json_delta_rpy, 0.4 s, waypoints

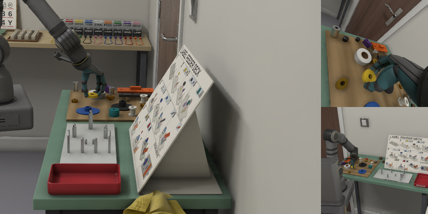R 380 -52 44, 1 0 -100, 94 34 1, 32, tips 13 14 105, 21 58 106, 5 58 105. Base. Camera -42 -1750 541, 35 89 -29, 93 -35 5

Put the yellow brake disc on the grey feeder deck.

{"arm": {"position": {"x": -24.8, "y": -88.7, "z": 36.7}, "rotation": {"roll": -0.3, "pitch": 0.4, "yaw": -1.5}, "grip": 0.21, "thumb": {"thumb_x": 1.0, "thumb_y": 9.0, "thumb_z": -1.0}, "index": {"index_x": -1.0, "index_y": -6.0, "index_z": -2.0}, "middle": {"middle_x": 0.0, "middle_y": -3.0, "middle_z": -1.0}}, "base": {"forward": 0.0, "left": 0.1, "turn_left": 0.0}}
